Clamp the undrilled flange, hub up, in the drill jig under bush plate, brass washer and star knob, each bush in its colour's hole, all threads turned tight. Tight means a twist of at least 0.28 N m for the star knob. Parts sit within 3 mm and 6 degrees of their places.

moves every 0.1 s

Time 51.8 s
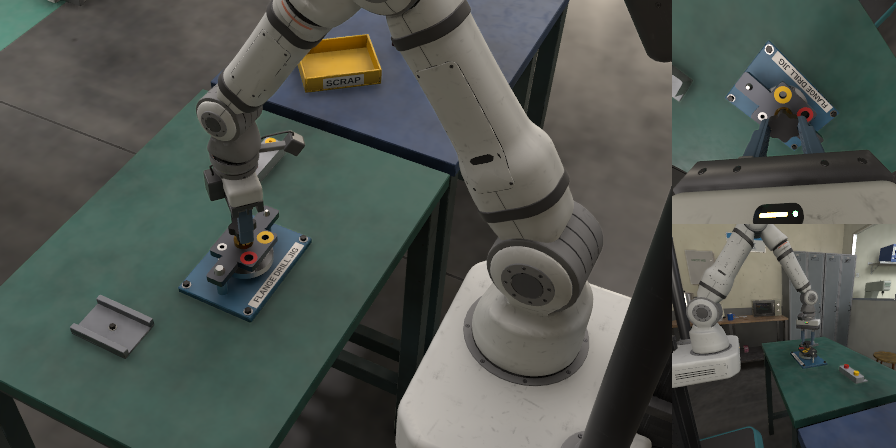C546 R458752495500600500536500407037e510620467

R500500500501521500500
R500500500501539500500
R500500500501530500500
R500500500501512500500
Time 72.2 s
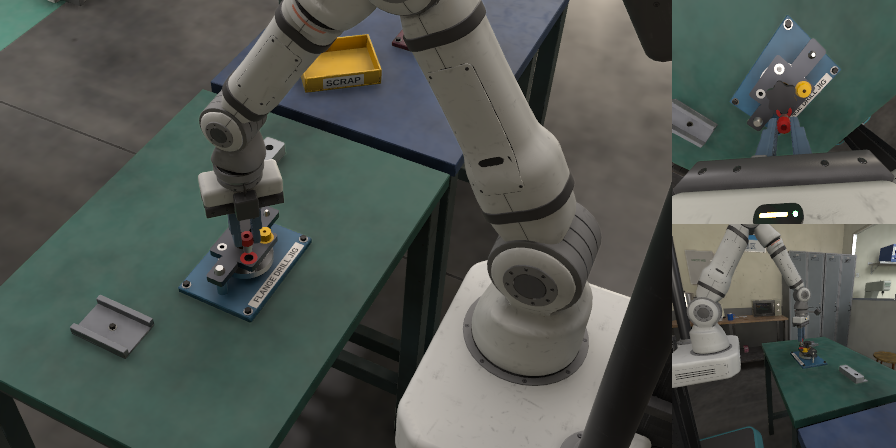C546 R461750486500600500596499530017e514617461

R500511503
hold
hold
hold
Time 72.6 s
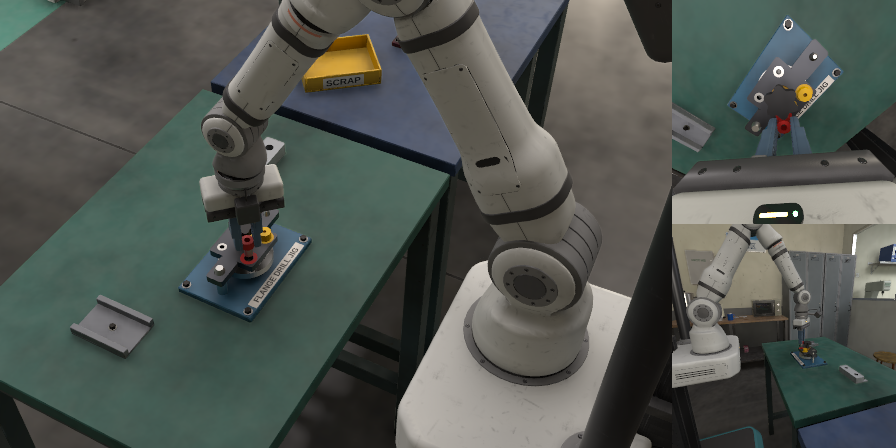C546 R461752487500600501596500529017e512618462

hold
R499502500
R499505499
R500507499
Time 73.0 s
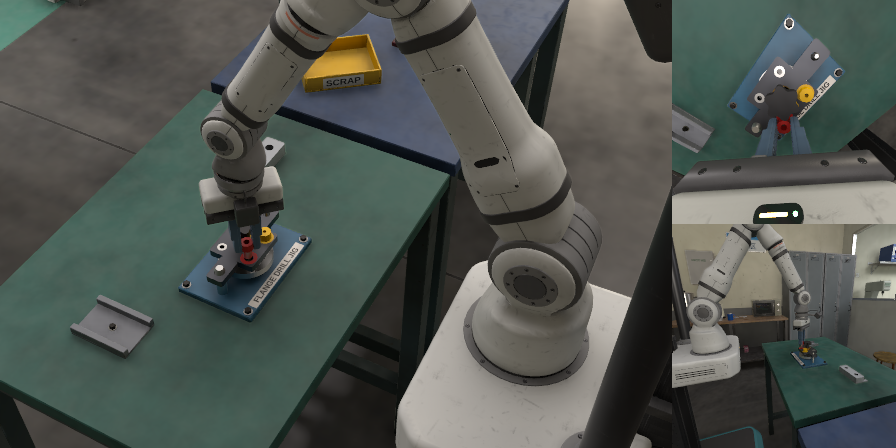C546 R461753487500600501596500529017e511618462

R500508500
R500509501
R500510500
R500509500
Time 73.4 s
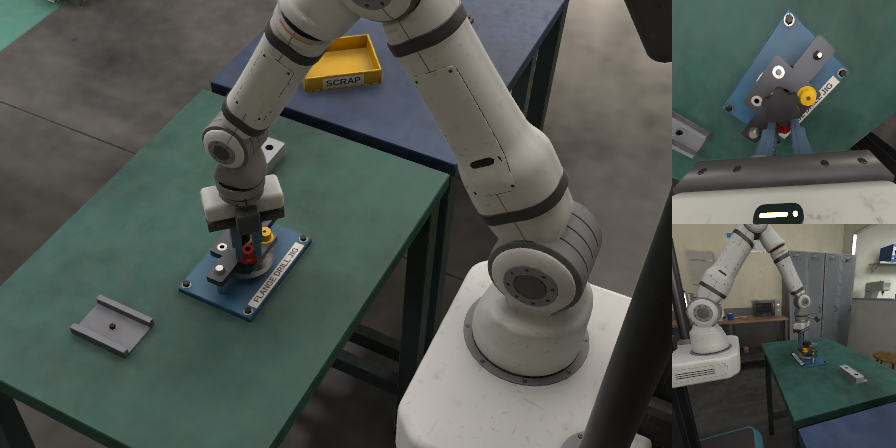C546 R461757487500600501596500529017e509620464

R500507500
hold
R500501500
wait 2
R499501500500500500511
hold
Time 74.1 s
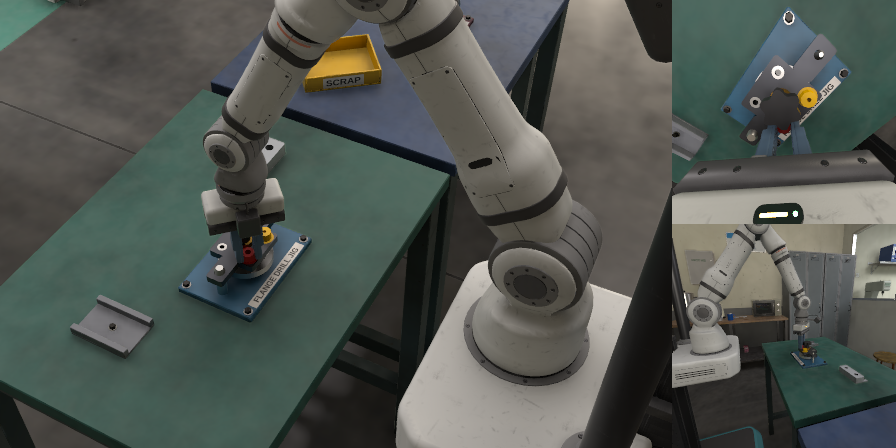C546 R461758487500600501596499529017e508621464

hold
hold
R501494500
R501486500
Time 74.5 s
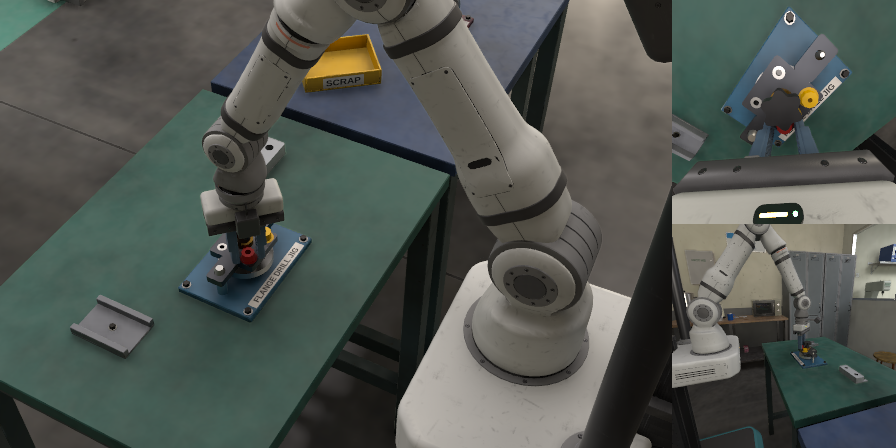C546 R461758487500600501596499529028e508621464

R501473500500500500540
R501459499500500500540
R507452496500500500533
R517453491
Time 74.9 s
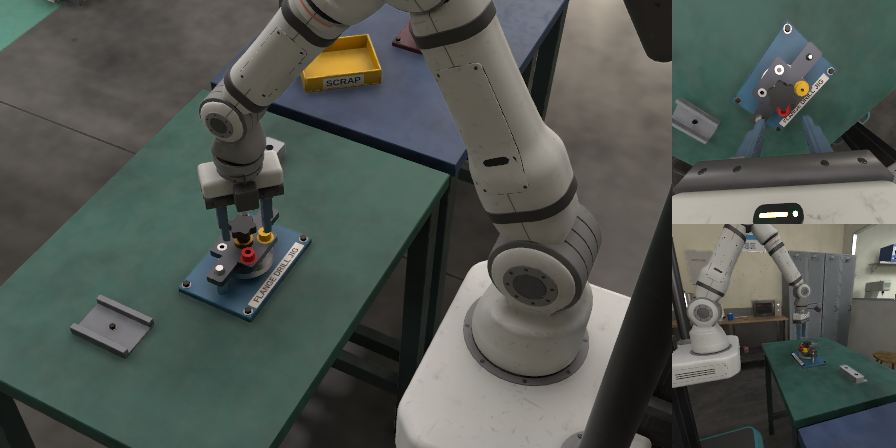C546 R462742486500600501596500529055e519614459

R522463490
R520475491
R512486494
hold
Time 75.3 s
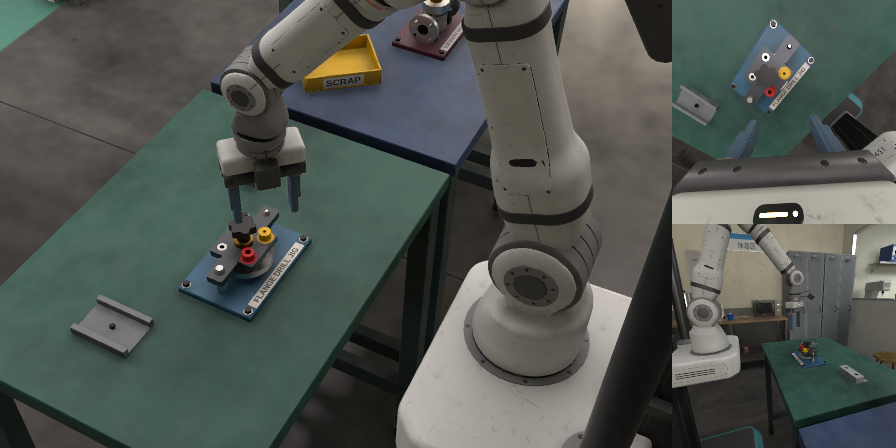C546 R470730482500600501596500529070e532608453

R501499500
hold
R500500500
hold
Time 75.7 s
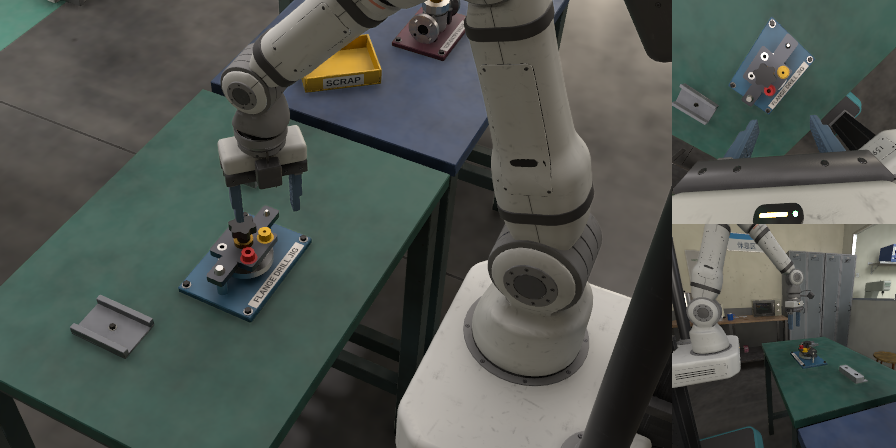C546 R470730482500600501596499529070e533608452

hold
hold
hold
hold
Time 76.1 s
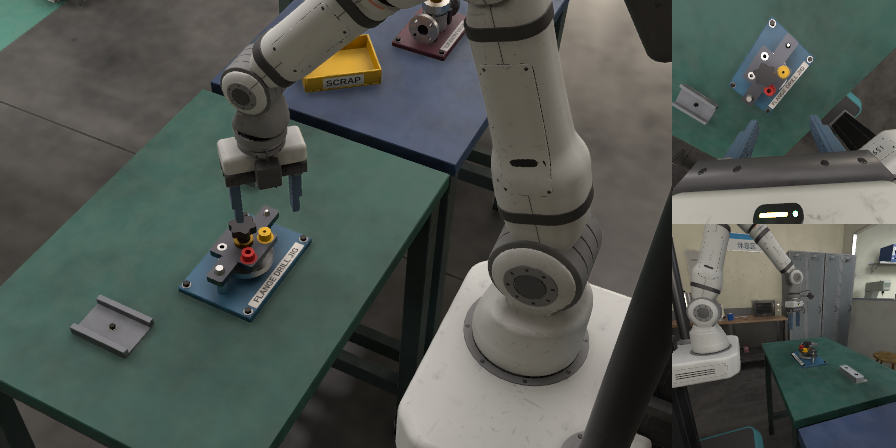C546 R470730482500600501596499529070e533608452

hold
hold
hold
hold
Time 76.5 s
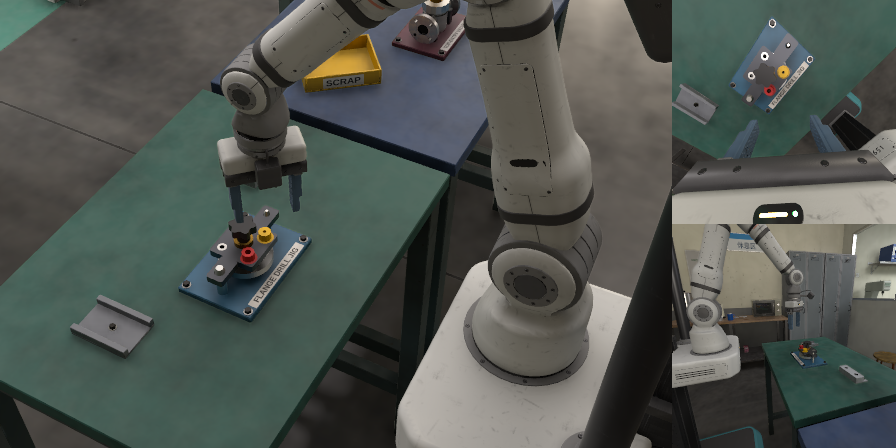C546 R470730482500600501596499529070e533608452

done
